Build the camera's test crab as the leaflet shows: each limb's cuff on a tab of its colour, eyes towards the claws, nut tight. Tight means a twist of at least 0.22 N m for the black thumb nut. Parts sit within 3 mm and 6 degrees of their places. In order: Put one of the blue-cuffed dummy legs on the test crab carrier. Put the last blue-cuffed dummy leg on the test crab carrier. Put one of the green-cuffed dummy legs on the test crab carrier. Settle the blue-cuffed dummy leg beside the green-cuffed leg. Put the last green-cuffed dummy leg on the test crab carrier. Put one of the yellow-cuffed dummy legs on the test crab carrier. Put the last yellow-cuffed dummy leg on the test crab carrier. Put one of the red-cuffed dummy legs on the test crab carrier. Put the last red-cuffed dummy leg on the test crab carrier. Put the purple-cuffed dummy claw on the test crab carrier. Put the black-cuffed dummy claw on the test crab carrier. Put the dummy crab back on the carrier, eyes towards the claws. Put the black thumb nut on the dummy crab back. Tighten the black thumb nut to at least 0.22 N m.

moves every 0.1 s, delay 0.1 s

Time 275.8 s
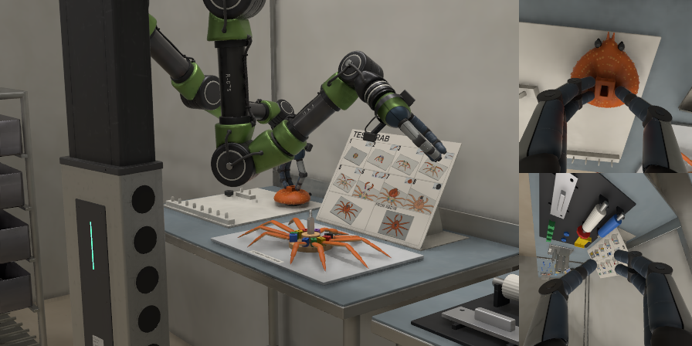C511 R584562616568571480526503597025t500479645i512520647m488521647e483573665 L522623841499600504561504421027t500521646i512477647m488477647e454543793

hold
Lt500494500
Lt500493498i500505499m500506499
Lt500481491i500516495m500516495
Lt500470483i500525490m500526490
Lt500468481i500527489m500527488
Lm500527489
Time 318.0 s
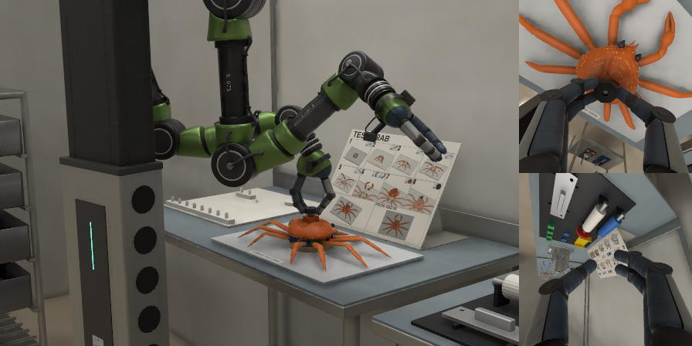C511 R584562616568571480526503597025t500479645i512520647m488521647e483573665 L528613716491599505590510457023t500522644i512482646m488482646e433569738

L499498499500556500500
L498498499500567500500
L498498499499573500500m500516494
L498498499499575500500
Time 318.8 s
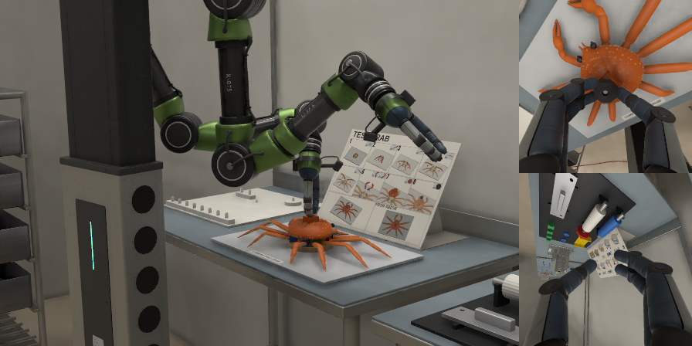C511 R584562616568571480526503597025t500479645i512520647m488521647e483573665 L528613716503599510475511404023t500522644i512482646m488482646e445564738

L499498499500485500500t500503500i500498500m500499500
L499499499500462500500
L499499500500444500500t500501500m500500499
L499499500500433500500t500498500m500501499
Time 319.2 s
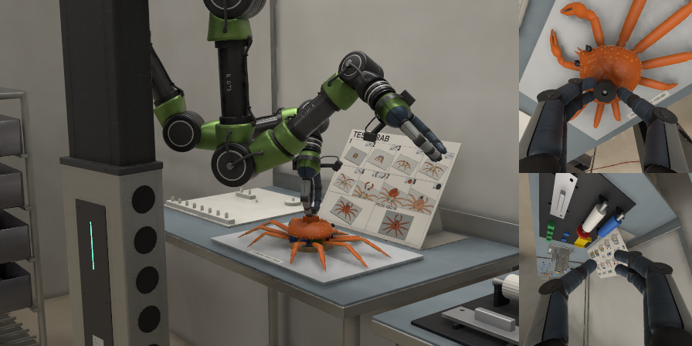C511 R584562616568571480526503597025t500479645i512520647m488521647e483573665 L528613716502599510477510403029t500525644i512479646m488478647e445564738

L499500500500427500500
L500499500500425499500
L500499501500425499500t500498500
L500499500499438498500t500497500i500503500m500503500
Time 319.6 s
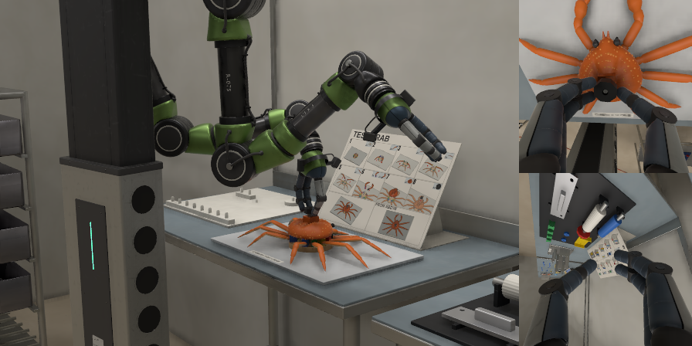C511 R584562616568571480526503597025t500479645i512520647m488521647e483573665 L528613716493599509553511416028t500524644i512479646m488479646e438567738

L500499500500460498500t500484495i500513496m500513496
L499500500500488498500t500473488i500521492m500521492
L499500500500514499500t500480492i500517494m500515495
L498499500500537500500t500481493i500517494
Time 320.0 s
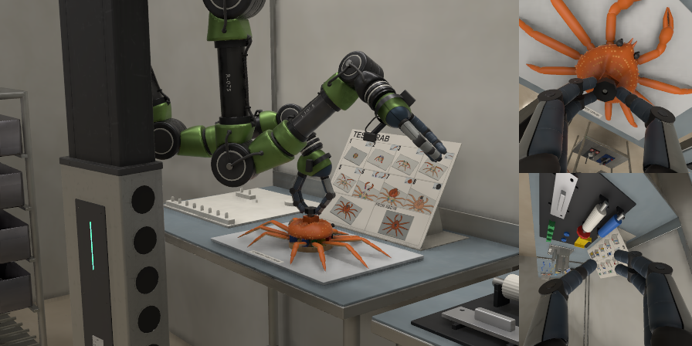C511 R584562616568571480526503597025t500479645i512520647m488521647e483573665 L528613715491600504589510455023t500522644i512480646m488482645e434569738

L498499500500556500500m500514495
L498499500500568500500t500479492i500519493m500516494
L498499500500573499500t500477491i500520493m500517494
L498499500499575499500
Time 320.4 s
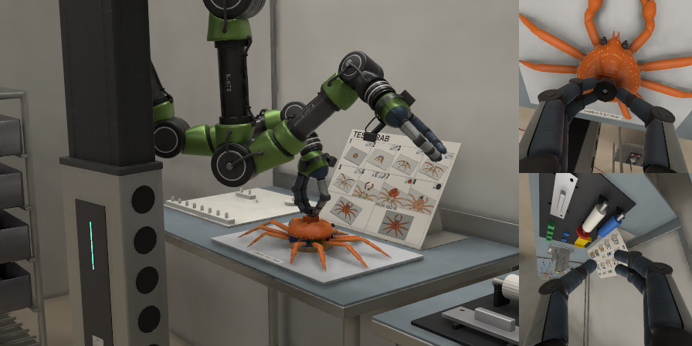C511 R584562616568571480526503597025t500479645i512520647m488521647e483573665 L528613715494599509554511417023t500522644i512481646m488483645e437568738

L498499500499575500500t500478491i500519493m500516494
L499499500499564500500t500489496i500510497m500508497
L499499500499542501500t500501500i500501500m500501500
L499499499499513501500t500502500i500499500m500499500
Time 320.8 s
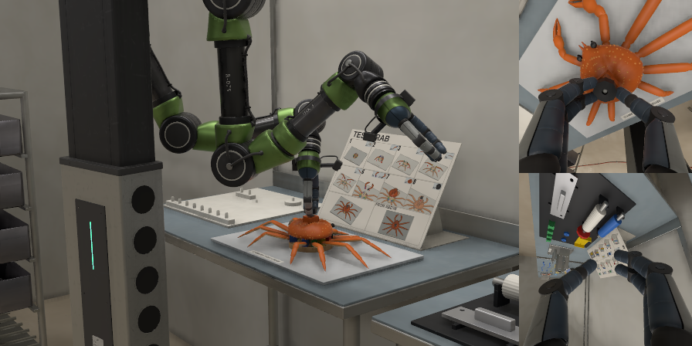C511 R584562616568570480526503597025t500479645i512520647m488521647e483573665 L528613716503599510476511404023t500522644i512481646m488483645e445565738

L500499499499486501500t500502500i500498500m500498500
L500500499500463500500
L500500499500445500500
L499500500500434500500
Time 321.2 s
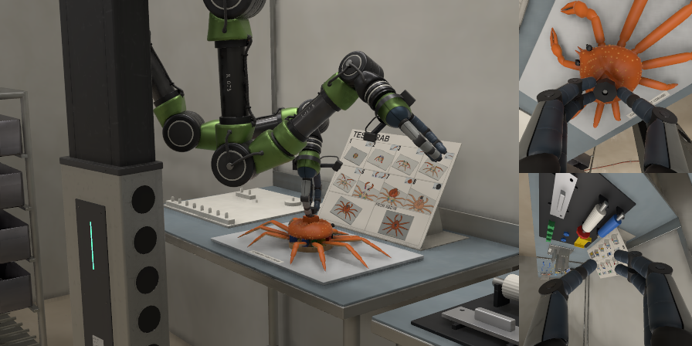C511 R584562616568571480526503597025t500479645i512520647m488521647e483573665 L528613716502599510478510403029t500525644i512479646m488480646e445564738

L499499500499428500500
L499499500499426499500t500498500
L499499500500426499500
L499499500500438499500t500497500i500504499m500503500
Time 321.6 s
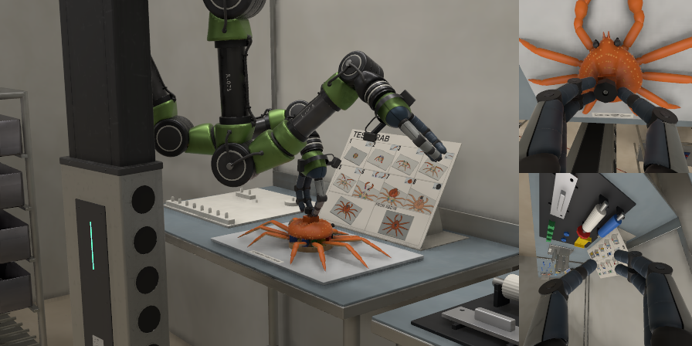C511 R584562616568571480526503597025t500479645i512520647m488521647e483573665 L528613716493599509553511416029t500525644i512478646m488480646e438568738

L500499499500460498500t500485495i500514496m500513496
L499499499500488498500t500473488i500523491m500521491
L499499499500515499500t500471486i500524490m500523490
L498499499500538500500i500525490m500523491
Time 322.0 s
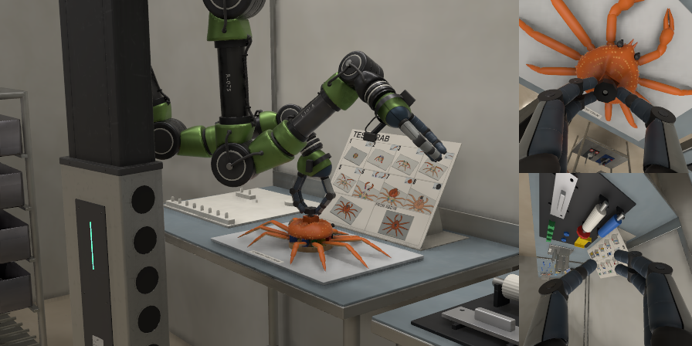C511 R584562616568571480526503597025t500479645i512520647m488521647e483573665 L528613716491599504589510456023t500522643i512481646m488482645e434569738

L498499499500556500500t500474488i500524490m500521491
L498499499500567500500i500523491m500521492
L498499499499572500500t500475489i500522491m500520492
L498499499499574500500t500476490m500519493
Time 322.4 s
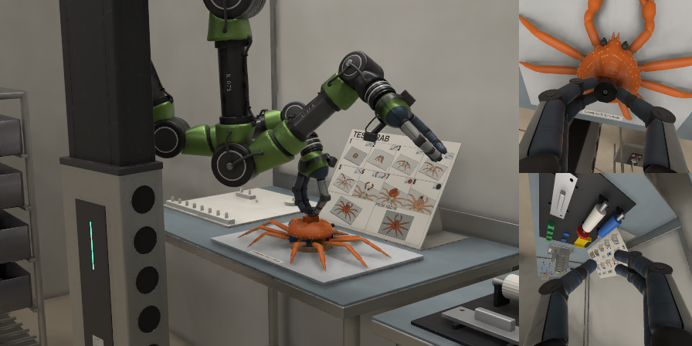C511 R584562616568571480526503597025t500479645i512520647m488521647e483573665 L528613716494599509554511416022t500521643i512481646m488483645e437568738

L497499500499575500500i500521492
L498499499499563500500t500488496i500511497m500510497
L498499499499541500500t500499500i500501500m500501500
L498499499499512500500t500501500i500499500m500499500
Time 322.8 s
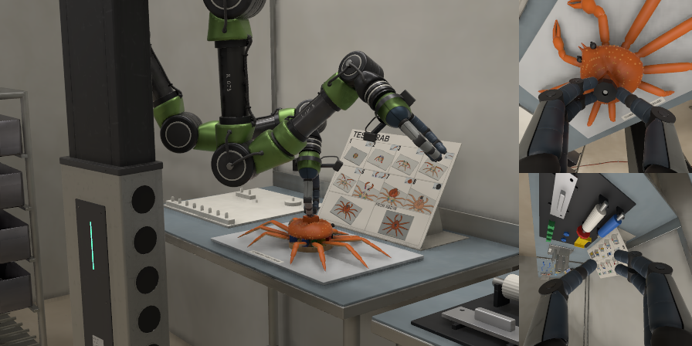C511 R584562616568571480526503597025t500479645i512520647m488521647e483573665 L528613716503599510474511404023t500522643i512481646m488483646e445564738

L499499499499485500500t500502500i500499500m500499500
L499499499500462500500
L500500500500444500500
L500499500500433500500i500500499m500501499
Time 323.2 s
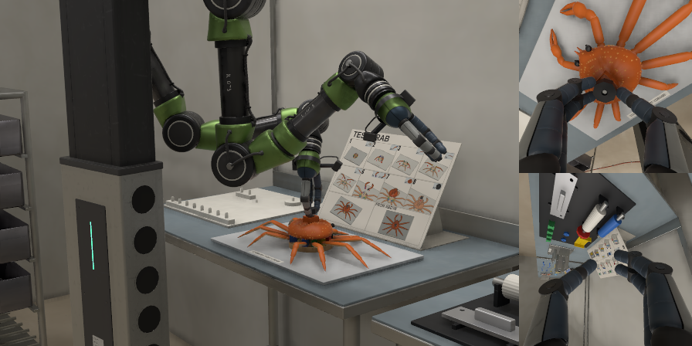C511 R584562616568571480526503597025t500479645i512520647m488521647e483573665 L528613716502600510477510403028t500524644i512478646m488480646e445564738

L500499500499428500500
L500499500499426499500
L500499500500425499500
L500499500500438499500t500497501i500503500m500503500
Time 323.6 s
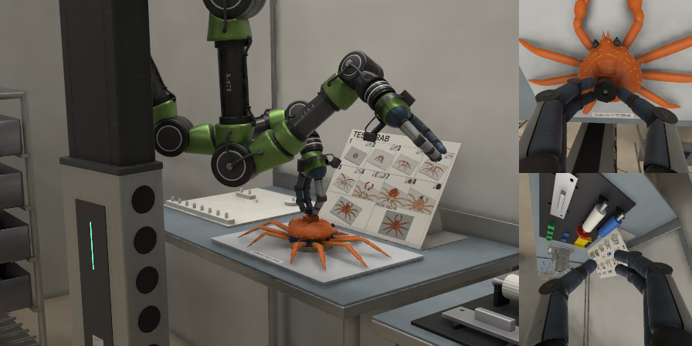C511 R584562616568571480526503597025t500479645i512520647m488521647e483573665 L528613716493599509553511416028t500525644i512478646m488480645e438568738

L500499500500460498500t500484495i500513496m500512496
L499499500500481498500t500473488i500522492m500523491
L499499500500493499500t500474487i500522491m500523490
Lt500479492i500518494m500519493
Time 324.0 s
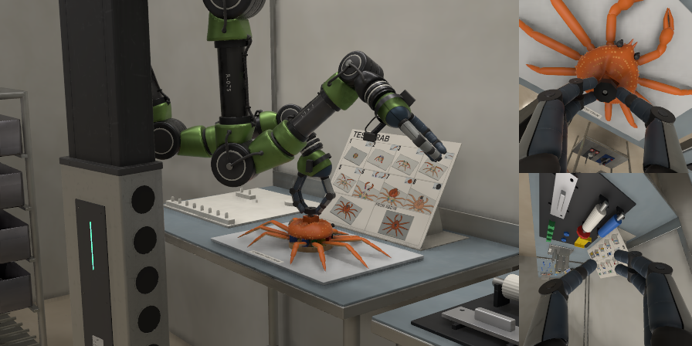C511 R584562616568571480526503597025t500479645i512520647m488521647e483573665 L528613716491600504589510456023t500521643i512481645m488481645e434569738

Lt500482494i500516495m500517494
Lt500483494i500515495
Lm500516495
L499499500500502500500t500484494i500513495m500515495
L499499499500514500500t500485495i500513496m500514495
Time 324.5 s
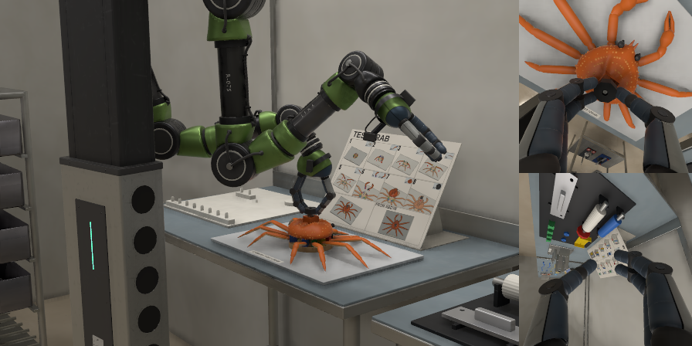C511 R584562616568571480526503597025t500479645i512520647m488521647e483573665 L528613716491600504590510458023t500521644i512481645m488482646e434569738

L498500499500530500500t500486495i500512496
L498500499500548500500t500487496m500513496
L498500499500562500500i500511496
L497500499500570500500m500512496
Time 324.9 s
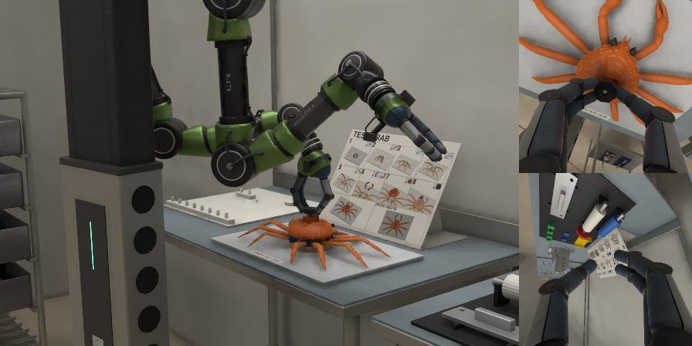C511 R584562616568571480526503597025t500479645i512520647m488521647e483573665 L528613716492599507575510435023t500522644i512481646m488482646e435568738

L497500499500574500500m500513495
L497500499499575500500t500484495i500513496m500514495
L498500499499571500500t500488496i500510497m500511496
L498500499499552500500t500496499i500504499m500504499
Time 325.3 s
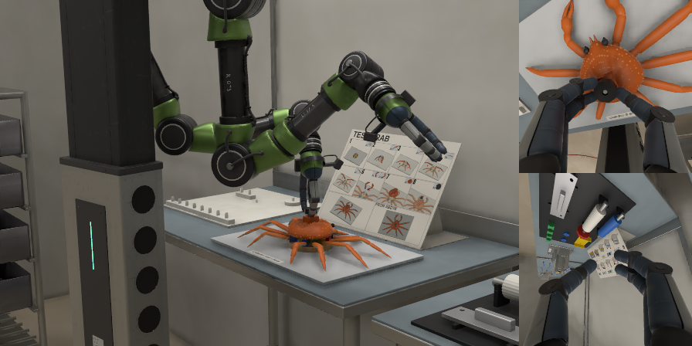C511 R584562616568571480526503597025t500479645i512520647m488521647e483573665 L528613716500599511504511401023t500522644i512481646m488482646e442566738

L498500499499527500500t500501500i500499500m500499500
L499500499500497500500t500503500i500498500m500498500
L499500499500473500500
L500500500500452500500
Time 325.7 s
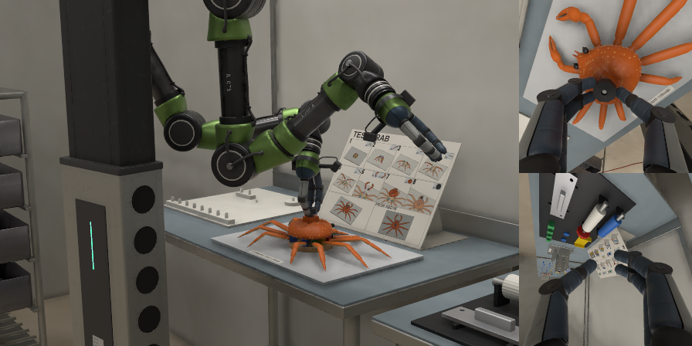C511 R584562616568571480526503597025t500479645i512520647m488521647e483573665 L528613716504599509463510408027t500523644i512479646m488479646e447564738

L499500500500438500500t500499500
L499499500500429500500
L500499500499426499500
L500499500499426498500
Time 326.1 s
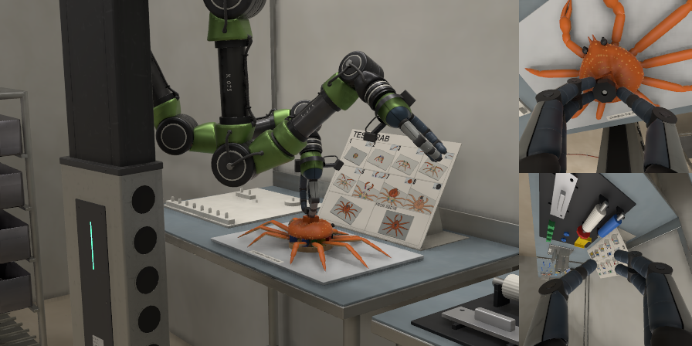C511 R584562616568571480526503597025t500479645i512520647m488521647e483573665 L528613716497599511524511404029t500524644i512478646m488479646e440566738

L500499500499430498500t500503502i500499501m500499501
L500498500500449498500t500490498i500508498m500508498
Lt500477491i500518494m500518494
L499499500500502499500t500468484i500525489m500525489
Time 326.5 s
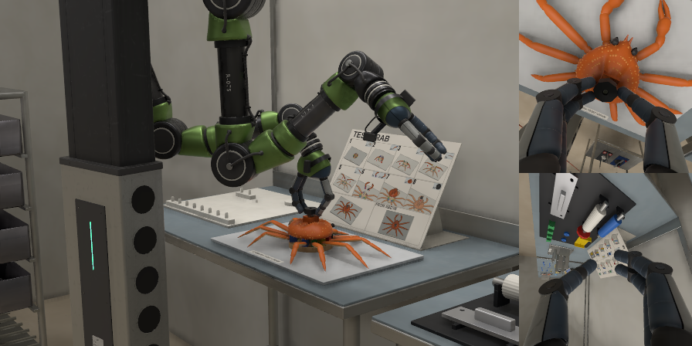C511 R584562616568571480526503597025t500479645i512520647m488521647e483573665 L528613716491599505585510449028t500525645i512479646m488479646e434569738

L499499500500526499500t500473487i500521491m500521491
L498499500500547500500t500475489i500521492m500520492
L498498500500562500500t500477490i500519493m500519493
L498499500500571500500t500478491m500518493
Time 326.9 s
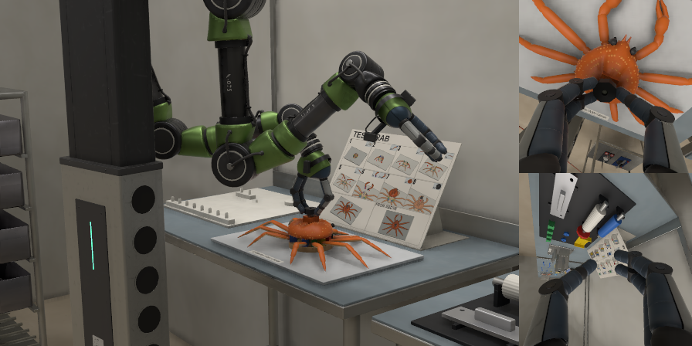C511 R584562616568571480526503597025t500479645i512520647m488521647e483573665 L528613715492599507576510436022t500521644i512481645m488482645e435569738

L498499500500575500500t500479492i500518494m500517494
L498499500499576500500t500480492i500517494m500516494
L498498500499572500500t500485495i500513496m500512496
L498498499499553500500t500495499i500505499m500504499
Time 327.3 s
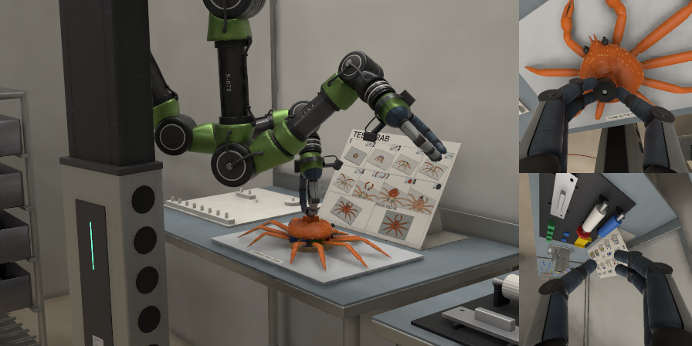C511 R584562616568571480526503597025t500479645i512520647m488521647e483573665 L528613716500599512505512401023t500521644i512481646m488482646e442566738

L499498499499528501500t500501500i500499500m500499500
L499499499499499501500t500502500i500498500m500498500
L500499499499475500500
L500499499500453500500
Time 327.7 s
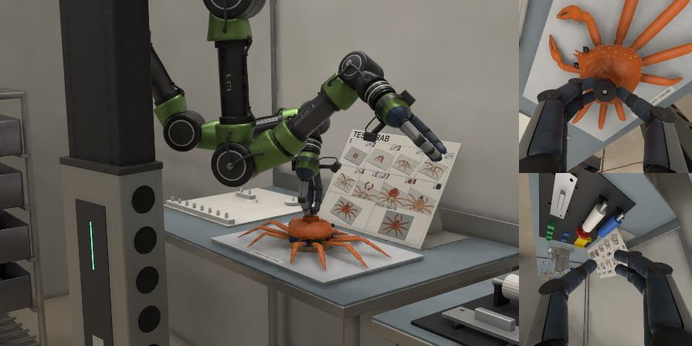C511 R584562616568571480526503597025t500479645i512520647m488521647e483573665 L528613716504599510463511408027t500524644i512479646m488480646e447564738

L499499500500438500500
L499499500499430500500i500500499
L499499500499427499500
L499499500499426499500
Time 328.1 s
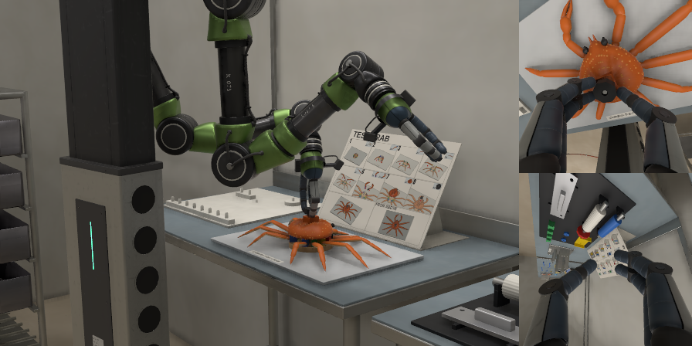C511 R584562616568571480526503597025t500479645i512520647m488521647e483573665 L528613716497599511524511404029t500525644i512478646m488479646e440566738

L500499500500430499500t500503501i500501501
L500499499500449498500t500490498i500507499m500508498
Lt500477491i500517495m500518494
L499500499500502499500t500468484i500523490m500525489
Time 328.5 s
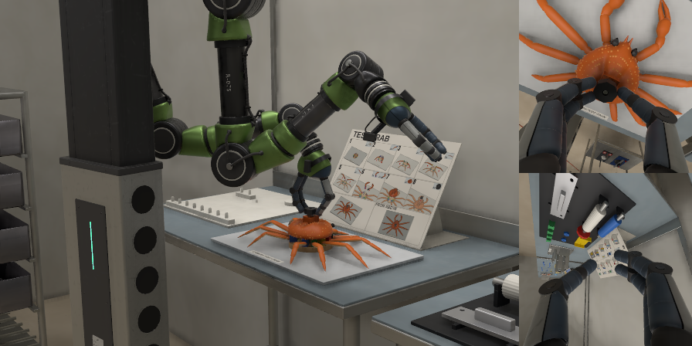C511 R584562616568571480526503597025t500479645i512520647m488521647e483573665 L528613716491599505585511449028t500525645i512480646m488480646e434569738

L498499499500526500500t500472486m500524490
L497499499500548500500t500473488i500521491m500524490
L497499499500562500500t500475489i500520492m500524491
L496499499500571500500m500523491
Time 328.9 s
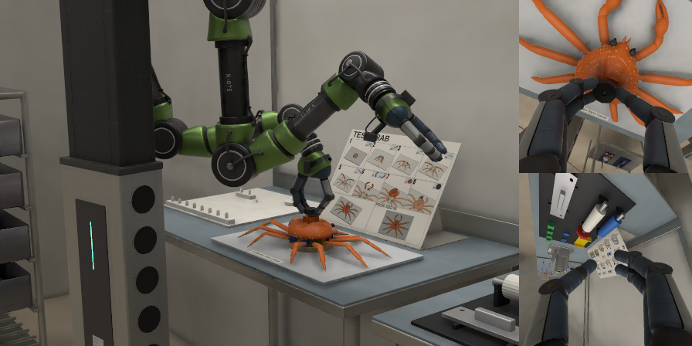C511 R584562616568571480526503597025t500479645i512520647m488521647e483573665 L528613716492599507576511436023t500521643i512482645m488481646e435568738

L496499499499574500500t500476490i500519493
L497499499499575500500m500522491
L497499500499571501500t500482493i500514495m500517494
L497499500499552501500t500494498i500505498m500506498
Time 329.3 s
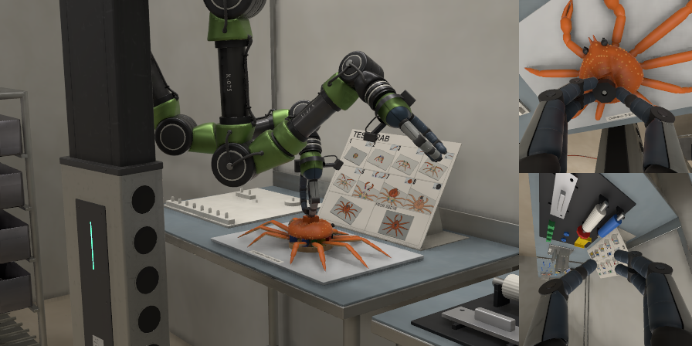C511 R584562616568571480526503597025t500479645i512520647m488521647e483573665 L528613716500599511504511401023t500521644i512482645m488481646e442566738

Lt500501500i500499500m500499500
L498499499499498500500t500502500i500498500m500498500
L499499499500474500500
L499499500500452500500
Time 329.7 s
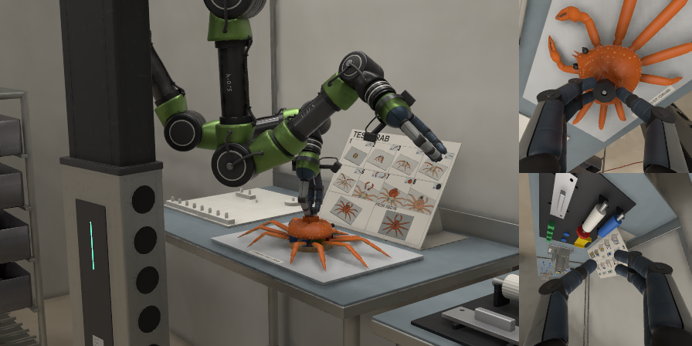C511 R584562616568571480526503597025t500479645i512520647m488521647e483573665 L528613715504599509462510408027t500523644i512479646m488478646e447564738

L499500500500437500500
L500499500500429499500t500499500
L500499500500426499500t500498500
L500499500500425499500
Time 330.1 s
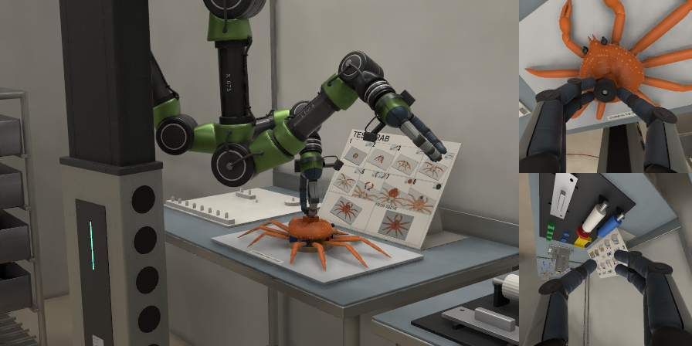C511 R584562616568571480526503597025t500479645i512520647m488521647e483573665 L528613716497599511523511403029t500524644i512479646m488478646e440567738

L500499500499429498500t500503502i500501501m500501501
L500499500499448498500t500491498i500507498m500508498
L500499500499471498500t500478491i500517494m500517494
L499499500500488499500t500472487i500520492m500520492
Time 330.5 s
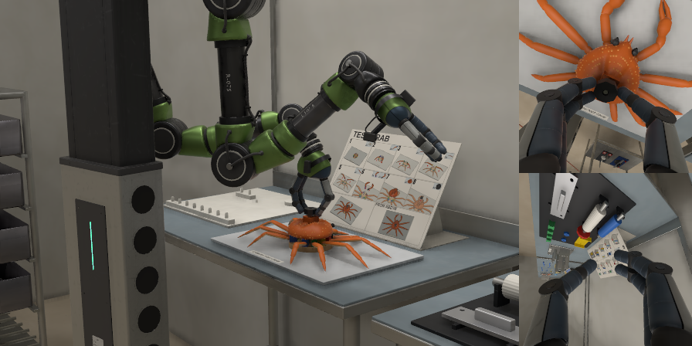C511 R584562616568571480526503597025t500479645i512520647m488521647e483573665 L528613716491599505586511449028t500525645i512480646m488480646e434569738

Lt500480492i500515495m500513495
Lt500480492i500517494m500514495
Lt500482493i500516494m500513495
Lt500479491i500518493m500515494
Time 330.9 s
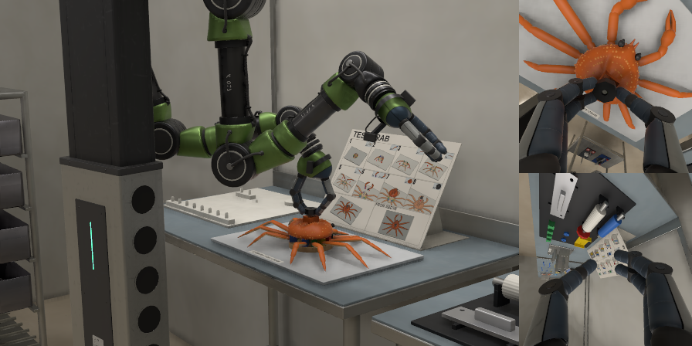C511 R584562616568571480526503597025t500479645i512520647m488521647e483573665 L528614715491599504591510459023t500522644i512481645m488482645e433569737

Lt500477490i500520492m500517493
L499498501500508499500t500475489i500521492m500518493
L499497501500522500500t500474488i500522491m500520492
L498497501500540500500t500474489m500519493
L498497501500556500500
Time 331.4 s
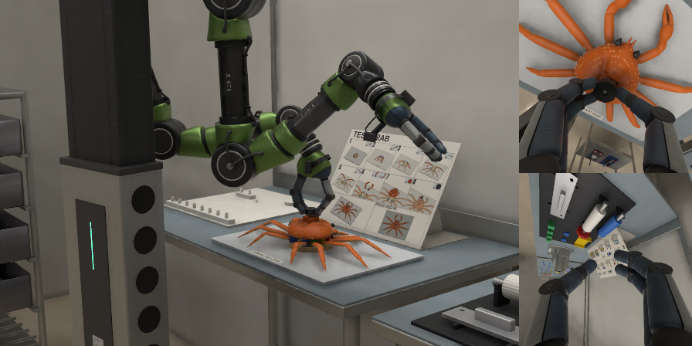C511 R584562616568571480526503597025t500479645i512520647m488521647e483573665 L528613715491599505584510447023t500522644i512481645m488483645e434569738

L498498501500568500500
L499498501500573499500t500475489i500520492m500517493
L499498500499576500500t500476490i500519493m500516494
L499498500499576500500
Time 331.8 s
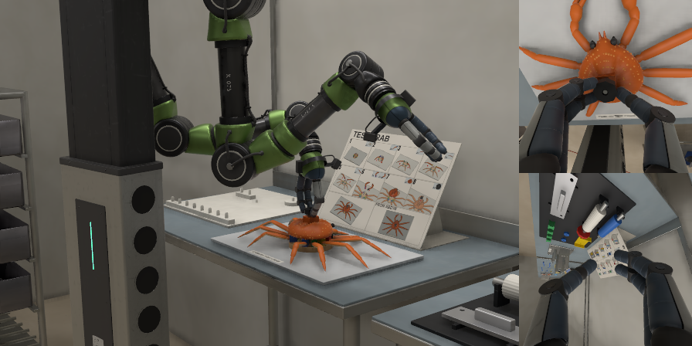C511 R584562616568571480526503597025t500479645i512520647m488521647e483573665 L528614716497599511526511404023t500522644i512481645m488483645e439567738

L499497500499564501500t500488496i500510497m500508497
L499497500499542500500t500501500i500501500m500501500
L500497499499513500500t500502500i500499500m500499500
L500498499499486500500t500502500i500498500m500498500
